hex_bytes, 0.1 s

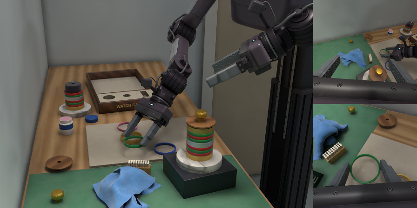R -61 528 1049, -55 66 -51, -68 0 73, 68. L 133 264 847, -82 54 19, 24 1 97, 110. Base. Camera 587, 0 37 93, 100 0 0

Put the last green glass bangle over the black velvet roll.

8E280A73E8008008006AE800800800800800800000800800800
